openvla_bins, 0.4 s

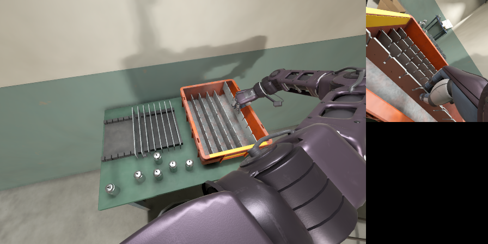R 256 -64 703, -5 40 92, -99 11 -10, 0, tips 12 31 105, 20 42 105, 5 42 104, -8 36 47, -18 35 43. Base. Head -33 56. Camera 660, 0 -56 -83

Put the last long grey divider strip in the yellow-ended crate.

129 125 124 129 119 125 0 128 128 128 128 128 128 128 128 128 128 128 128 128 128 128 128 128 128 128 128
